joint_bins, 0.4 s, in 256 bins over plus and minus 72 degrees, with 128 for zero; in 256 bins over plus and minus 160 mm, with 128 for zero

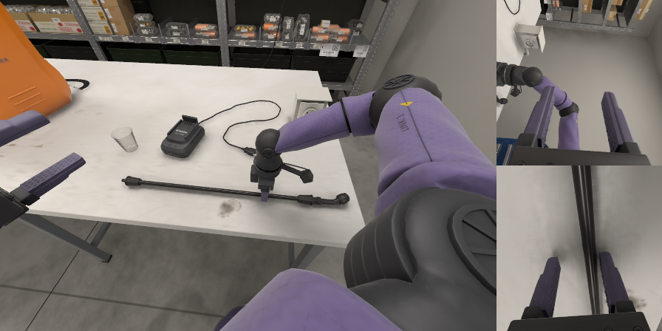R joints 95 68 -125 107 79 -58 -3, 302 -277 21, 0 0 -100, -70 72 0, 40. L joints 38 42 -20 133 84 -43 -100, 339 18 338, 39 -92 -1, -3 -2 100, 48. Torso joints 415. Camera 96 -50 475, 51 -41 -75, -63 -78 0

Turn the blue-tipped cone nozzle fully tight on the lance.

134 137 139 137 132 111 124 150 128 128 128 128 128 128 128 178 128
